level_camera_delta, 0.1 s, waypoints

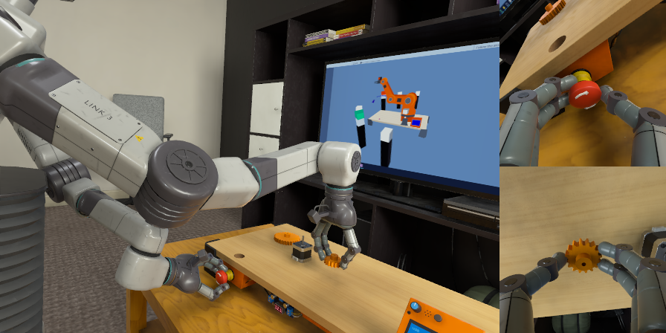R 218 313 691, 6 100 6, -56 -1 83, 36, tips 0 -27 145, 12 26 146, -12 26 146. L -49 410 751, 69 37 62, 35 57 -74, 26, tips 0 27 145, 12 -14 147, -12 -18 147. Camera 447, 1 16 99, 100 -6 0

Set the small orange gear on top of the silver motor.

R473452548500500500486t500515496i500489498m500488497 L500501499499501500486t500485495i500514495m500512496
